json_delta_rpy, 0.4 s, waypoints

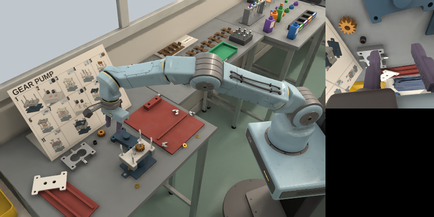R 752 -83 104, 15 14 -98, -72 69 -1, 42. Base. Camera 641 688 884, -9 -73 -68, -99 12 0

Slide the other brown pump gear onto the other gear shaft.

{"arm": {"position": {"x": 56.4, "y": -60.5, "z": -55.3}, "rotation": {"roll": 6.2, "pitch": -5.2, "yaw": -7.0}}, "base": {"forward": -0.1, "left": -0.1, "turn_left": 0.0}}
